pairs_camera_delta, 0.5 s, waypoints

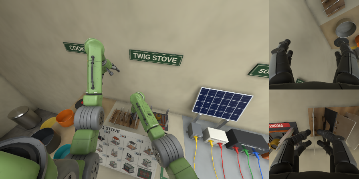R 23 215 810, 2 62 78, -96 -21 19, 15, tips 18 -16 147, 18 16 146, -18 16 146, -18 -16 147. L -181 -98 676, 1 35 94, -75 62 -23, 126, tips 18 74 147, 18 -74 147, -18 -74 147, -18 74 147. Base. Camera 813, 0 -74 -67

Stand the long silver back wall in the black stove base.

R: position x=+0 y=+0 z=+0 grip=-15 thumb thumb_x=+0 thumb_y=+10 thumb_z=+0 index index_x=+0 index_y=-10 index_z=+0 middle middle_x=+0 middle_y=-10 middle_z=+0 ring ring_x=+0 ring_y=+11 ring_z=+0 | L: position x=+0 y=+0 z=-1 | base forward=+0 left=+0 turn_left=+0.0
